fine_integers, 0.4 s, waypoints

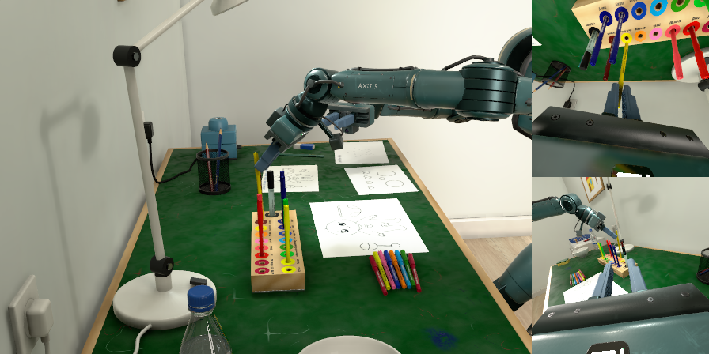R 539 -164 178, 54 84 0, 84 -54 -1, 26. L 691 128 177, 58 -22 -78, 38 93 2, 8. Base. Camera 624 1404 594, 5 -94 -33, -100 -3 -4
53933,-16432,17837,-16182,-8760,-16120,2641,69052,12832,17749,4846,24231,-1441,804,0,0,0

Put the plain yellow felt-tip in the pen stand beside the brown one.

53934,-16435,17782,-16200,-8766,-16106,2641,68656,12911,16612,4728,23692,-1554,0,0,-5,0
